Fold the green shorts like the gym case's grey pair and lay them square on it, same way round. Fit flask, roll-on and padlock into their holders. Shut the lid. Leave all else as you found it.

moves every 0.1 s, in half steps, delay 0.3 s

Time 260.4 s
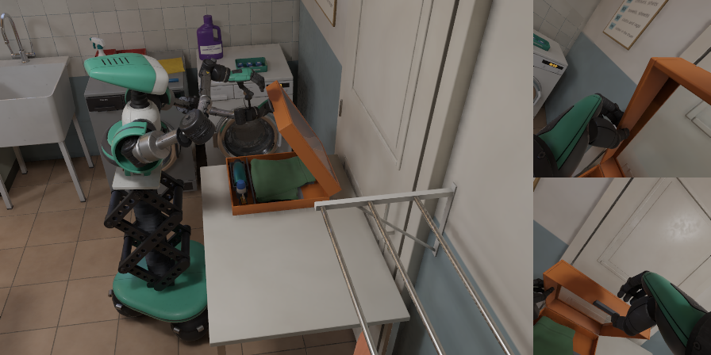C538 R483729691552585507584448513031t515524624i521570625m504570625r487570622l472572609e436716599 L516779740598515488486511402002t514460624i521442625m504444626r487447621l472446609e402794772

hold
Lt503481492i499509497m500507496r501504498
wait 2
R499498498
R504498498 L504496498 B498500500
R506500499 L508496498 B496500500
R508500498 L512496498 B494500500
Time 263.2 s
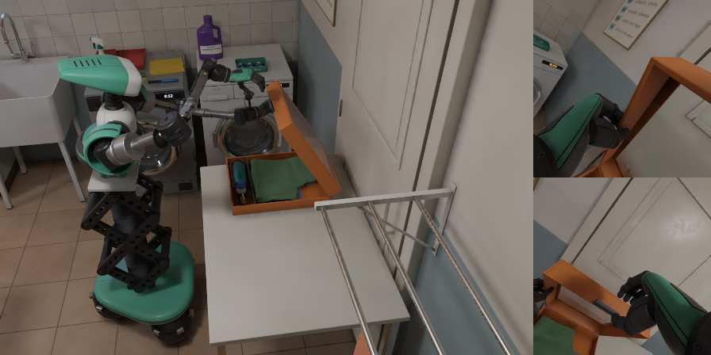C538 R484729691552585507584448513031t515524624i521570625m504570625r487570622l472572609e415720603 L516779740598515488486512402002t515460624i520442625m504444625r487448621l472446609e392790758

hold
hold
hold
L499498498500500500500
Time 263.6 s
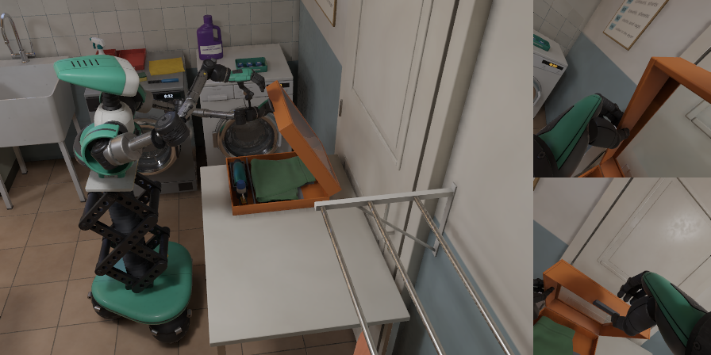C538 R484729691552585508584448513031t515524624i521570625m504570625r487570622l472572609e413721603 L516779740598515488486511402002t515460624i520442625m504444625r487448621l472446609e391790756

R500500500
R508502507500498500500e510518510
R521508514499498503500e522542524
R534520513498498505500e530564534
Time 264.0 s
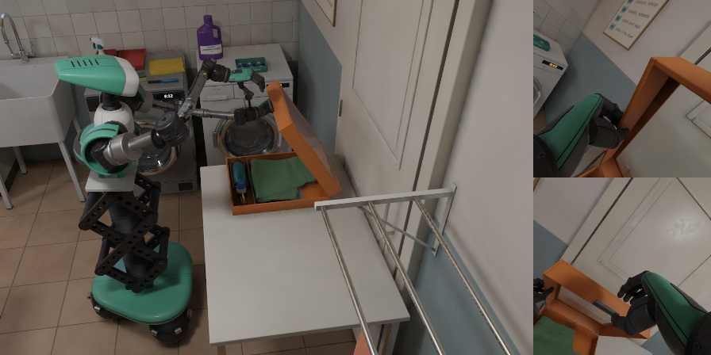C538 R484729691552585508584448513031t515524624i521570625m504570625r487570622l472572609e413721603 L516779740598515488487512402002t515460624i520442625m504444625r487448621l472446609e391790756

R541530510500500509500e528570539
R540538499498502510500e522568533 Le501506502
R529532496499502507500e513552520 L500498500
R513516495
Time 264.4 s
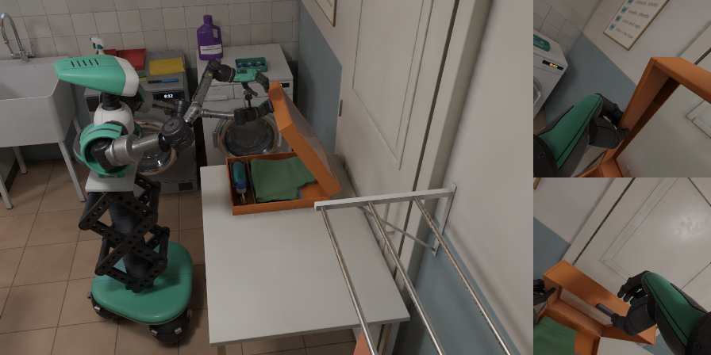C538 R489732693549587508586450514031t515524624i521570625m504570625r487570622l472572609e417728608 L516779740598515488487512402002t515460624i520442625m504444625r487448621l472446609e391790756

hold
R497498499500500500500
hold
R500498500m500499500r500498500l500499500
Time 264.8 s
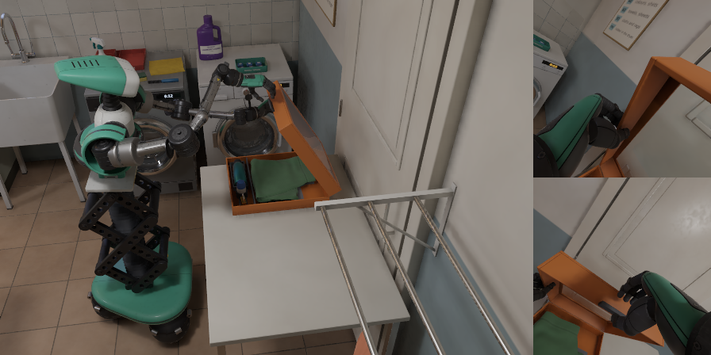C538 R494737693545589507588454514031t515524624i521570625m504570625r487570622l472572609e420739612 L516779740598515488487512402002t515460624i521443625m504444625r488448621l472446609e391790756

R500502500t500504500i500496500m500496500r500495500l500495500
R502504499m500496500
R504510500i500496500m500496500
R506512499t500503500m500499500
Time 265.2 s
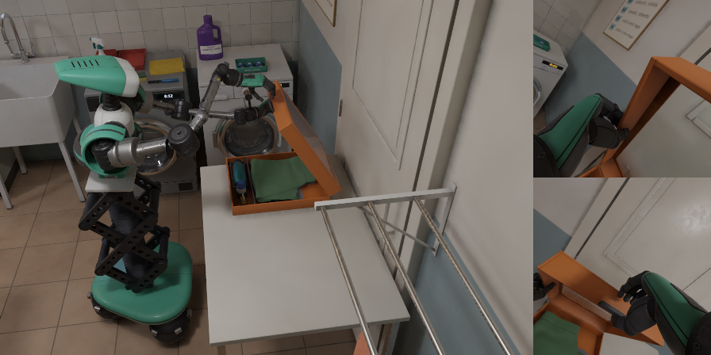C538 R494737693545589507588455514030t515524624i521570625m504569625r487569622l472572609e420738612 L516779740598515488487512402002t515460624i521443625m504444625r488448621l472446609e391790756

R505514502t500498500i499500500
R505512502t500503500i500498500m500499500
R505512502t501514496i500492498m500496499
R507514501501502502500t500501500i500499500m500499500
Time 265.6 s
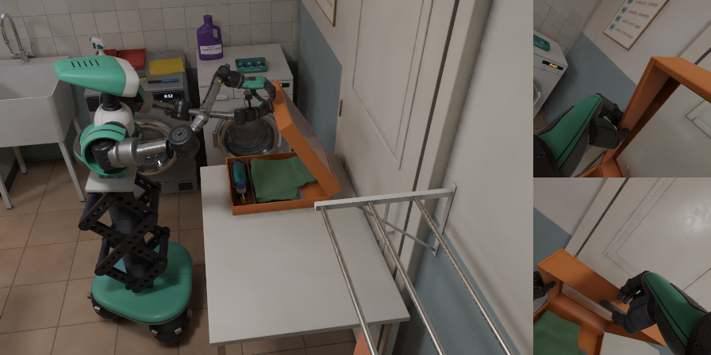C538 R495740693545589507588455514022t515528624i521565625m504565625r487565622l472568609e420739612 L516779740598515489487512402002t515460624i521443625m504444625r488448621l472446609e391790756

R507514501
R507514501500500500500t499493502i500504501m500502501
R506512499
R504510498
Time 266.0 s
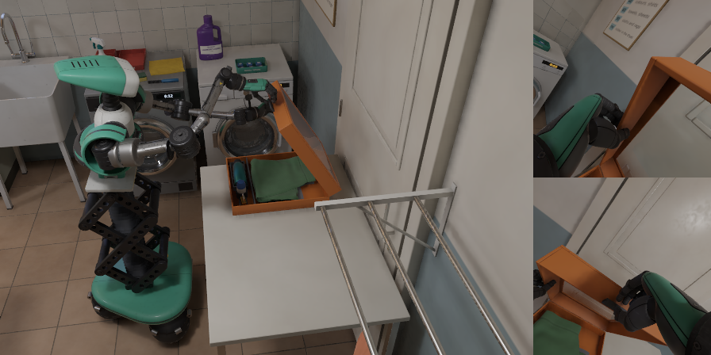C538 R496743693544589507588455513014t516534623i521562625m504563625r487565622l472568609e420741613 L516779740598515489487512402002t515460624i521443625m504444625r488448621l472446609e391790756

R502504499
hold
hold
hold
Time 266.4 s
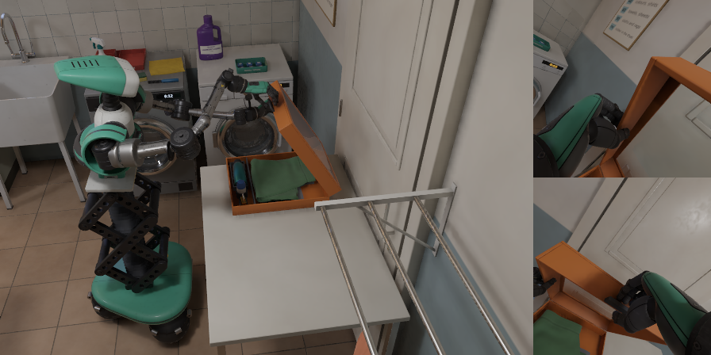C538 R498745693545589507588455513021t515529624i521565625m504565625r487565622l472568609e421742613 L516779740598515489487512402002t515460624i521443625m504444625r488448621l472446609e391790756

hold
hold
R497498499
hold
Li500508497m501506498r501503499
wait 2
Rt500504500i500497500m500496500r500495500l500495500
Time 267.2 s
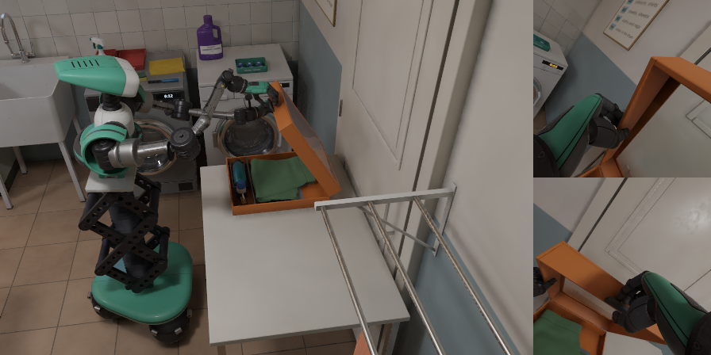C538 R498745693545589507588455513021t515529624i521565625m504565626r487565622l472568609e421742613 L516779740598515489487512402002t515460624i521443625m504444625r488448621l472446609e391790756

Rt500505500i500496500m500495500r500494500l500494500
Rt500505500i500495500m500494500r500494500l500494500
Rt500504500i500495500m500494500r500494500l501494500
Rt500504500i500495500m500494500r500494500l501494500
Rt500504500i500495500m500494500r500494499l500494500
Rt500502500i500495500m500500499r500499499l500495500 L499498498
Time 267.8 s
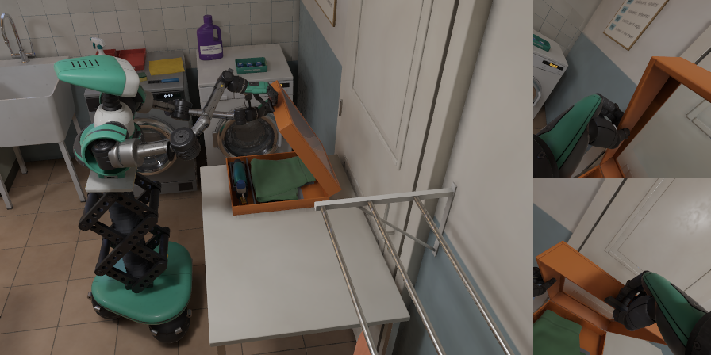C538 R498745693545589507588455513012t515533624i521561625m504560626r487560622l472562610e421742613 L516779740598515489487512402002t515460624i521443625m505444625r488448621l472446609e391790756

Ri500499500m500497499r500498499l500496500
Rt501509497i500497498m500496498l500497500
Rt501515495i499494497m500494498
Rt502518493i499491496m501493497r501497499
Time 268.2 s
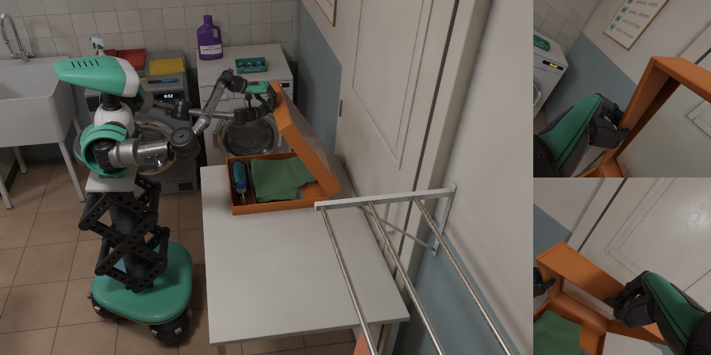C538 R498745693545589507588455513005t515535625i521556626m504556626r487555622l472554610e421742613 L516779740598515489487512402002t515460624i521443625m505444625r488448621l472446609e391790756

Rl501499499
Rl501498499
Ri500492497
Rl500499500
Lt502487495i500505498m500504498r500502499
Lt501497499i500501500m500501500r500501500
Lt500501500i500499500m500499500r500499500l500499500
Lt500501500i500499500m500498500r500498500l500498500
Lt500501500i500498500m500498500r500498500l500497500
Lt500502500i500498500m500498500r500497500l500497500
Lt500508500i500493500m500493500r500491500l500493500
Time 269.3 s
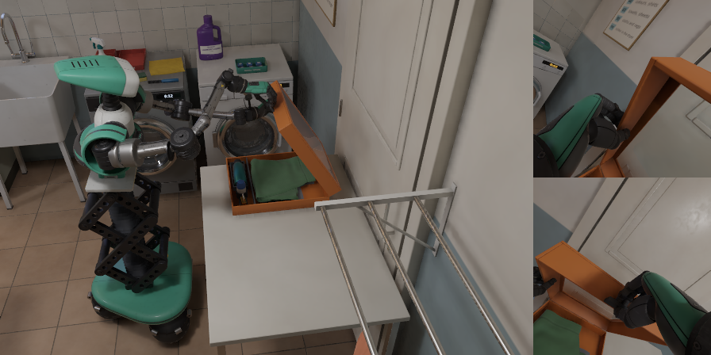C538 R498745693545589507588455513003t515537624i521555625m504555626r488555622l472551609e421742613 L516779740598515488487512402005t515462624i521441625m504443626r488447621l472445609e391790756

Lt500513500i500485500m500488500r500486500l498486500
Li500489501m500490500r500487500l499487500
Li500496501l501491500
Li500502500
Li500503500l501499500
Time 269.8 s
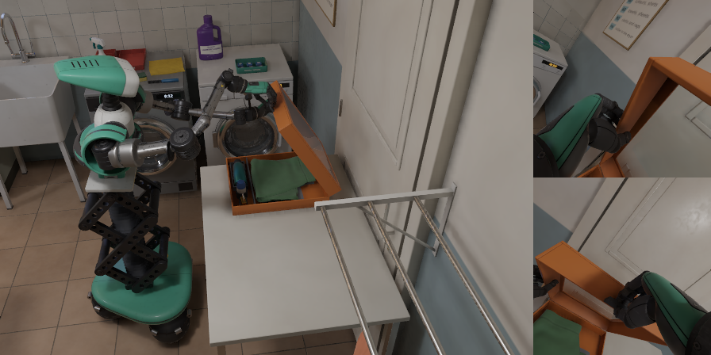C538 R498745693545589507588455513003t515537624i521555625m504555626r488555622l473551609e421742613 L516779739598515488486511402021t515470624i521433625m504435626r488437621l472436609e391790756

hold
hold
hold
L485506497
L469512494
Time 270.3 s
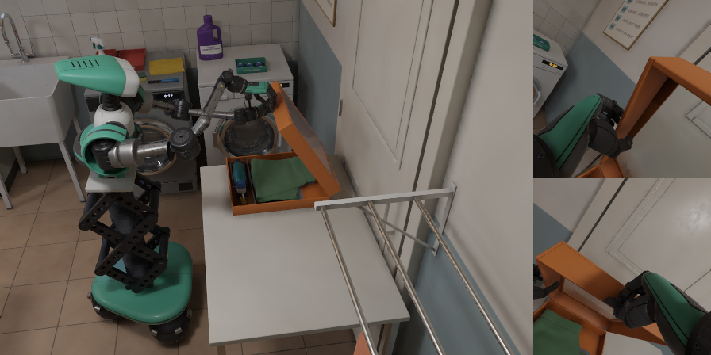C538 R498745693545589507588455513003t515537624i521555625m504555626r488555622l473551609e421742613 L516779739598515488486511402031t515476624i521430626m504430626r488430621l473427609e391790756

L454518495
L447520499e463514529
L444522510500504504500
L448520521501510511500
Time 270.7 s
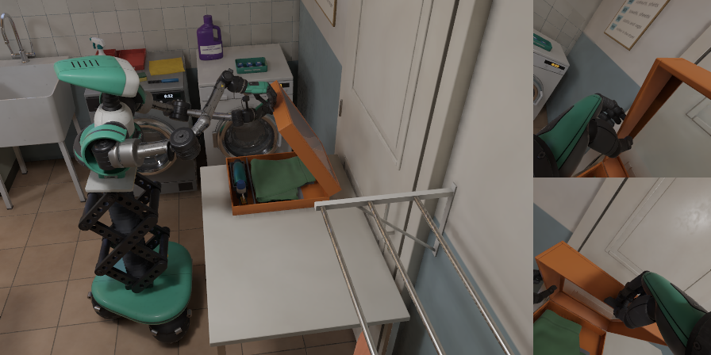C538 R498745693545589507588455513003t515536624i521555625m504555626r488555622l473551609e421742613 L512781739598515488486511402031t515476624i521430626m504430626r488430621l473427609e389792757

L451522535501514515500
L454518545500516513500
L456518549500514513500e442474565
L457516550500514513500
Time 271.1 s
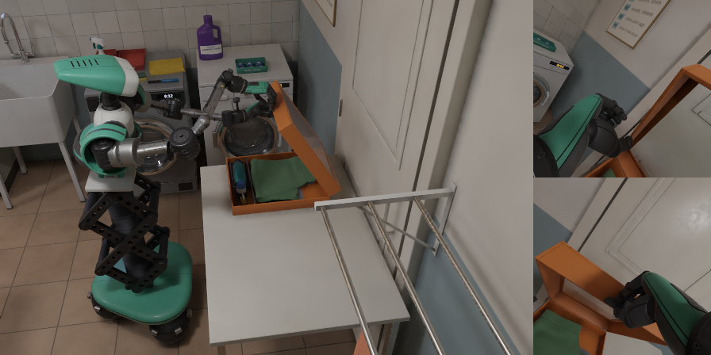C538 R498745693545589507588455513003t515536624i521555625m504555626r488555622l473551609e420742613 L501785741597520484482511402031t515476624i521430626m504430626r488430621l473428609e380794765

L458514549501514515500
L458514549501516515500
L458514549500516513500
L458514549500514513500
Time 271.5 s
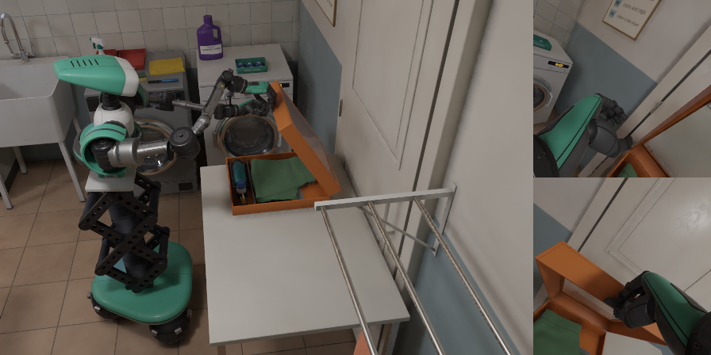C538 R498745693545589507588455513003t515536624i521555625m504555626r488555622l473551609e420742613 L491790751592530474471509405031t515476624i521430626m504430626r488430621l473428609e368790778

L461512550501514515500
L462512552501514515500
L463510554500514513500
L464510551500514513500
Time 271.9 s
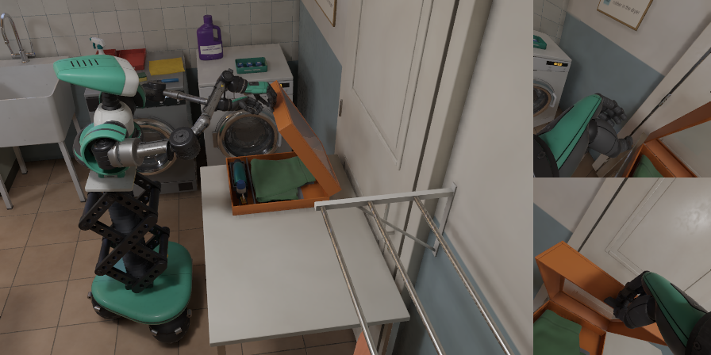C538 R498745693545589507588455513003t515536624i521555625m504555626r488555622l473551609e420742613 L482793761585539465460506408031t515476624i521430626m504430626r488430621l473428609e356781788

L469506544500512513500
L478504535500510509500
L488502520500506504500
hold
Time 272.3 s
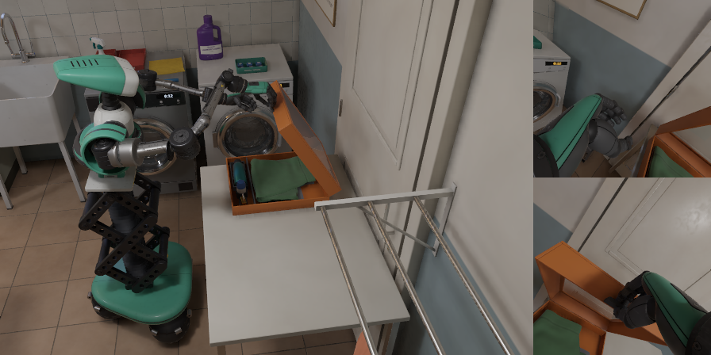C538 R498745693545589507588455513003t515536624i521555625m504555626r488555622l473551609e420742613 L475796772577547457451501413031t515476624i521430626m504430626r488430621l473428609e345769795

hold
hold
hold
hold
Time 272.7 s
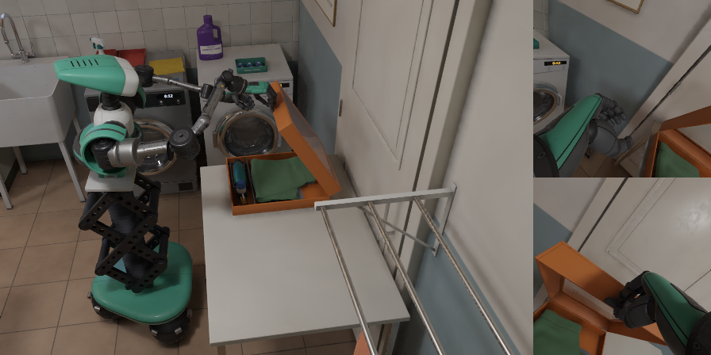C538 R498745693545589507588455513003t515536624i521555625m504555626r488555622l473551609e420742613 L472797775574550455448500415031t515476624i521430626m504430626r488430621l473428609e342764796

L500500500
hold
Rt502518494i499493498l501499499 L500502500
hold
L500500500
hold
R493504499t502518493l499501500
R483510498501502497500
R475516495502502495500
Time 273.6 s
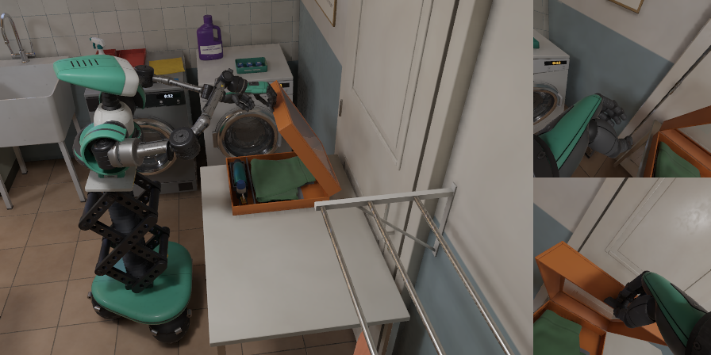C538 R497745693545589507588455513003t515536624i521555625m504555626r488555622l473550608e420742613 L472797775574550455448500415031t515476624i521430626m504430626r488430621l473428609e342764796

R470520495501500493500
R468522495501500493500
R468522495502500495500
R468524495502500495500
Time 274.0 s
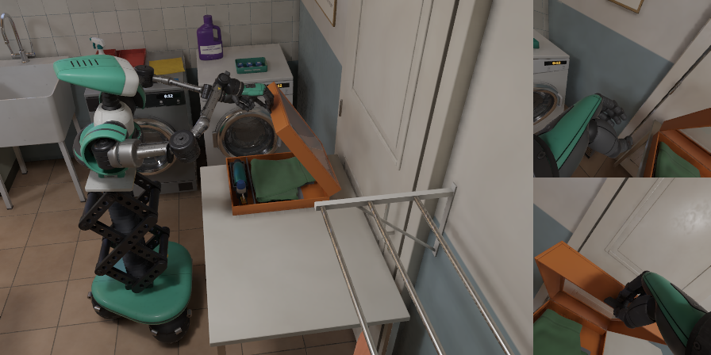C538 R494747693547588507587452513003t515537624i521555625m504555626r488555622l473551608e421744610 L472797775574550455448500415031t515476624i521430626m504430626r488430621l473428609e342764796

R469524496501500493500
R469524496501500493500
R469524496502502495500
R469526496502502495500
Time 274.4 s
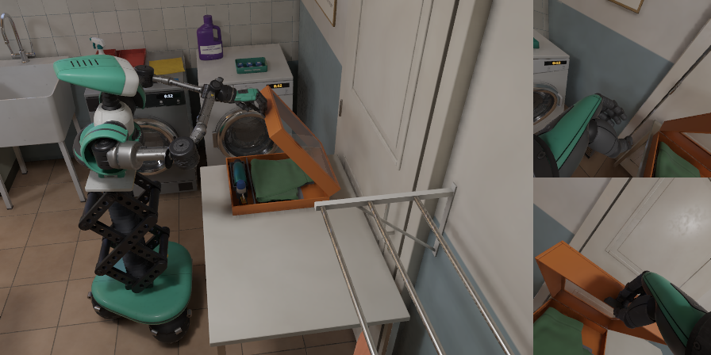C538 R487752692552585508584447513003t515537624i521555625m504555626r488555622l473551608e420747605 L472797775574550455448500415031t515476624i521430626m504430626r488430621l473428609e342764796

R469526496502500495500
R470526495501500493500e498510483
R471526497501500493500e498508488
R471526497502500495500
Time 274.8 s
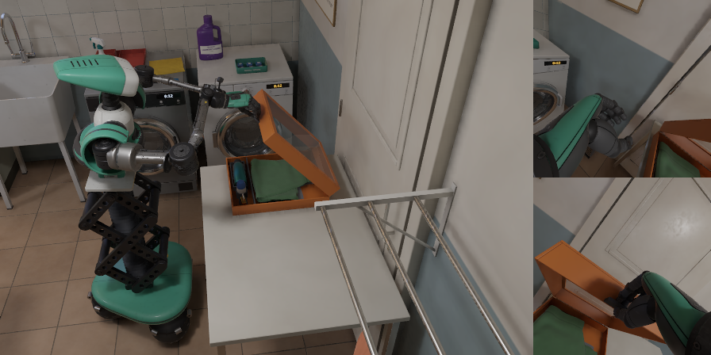C538 R481758691556582508581443512003t515536624i521555625m504555626r488555622l473551608e420751601 L473797775574550455448500415031t515476624i521430626m504430626r488430621l473428609e342764796

R471528497502500495500
R471528497501500493500
R473528496501500493500
R473528496502500495500
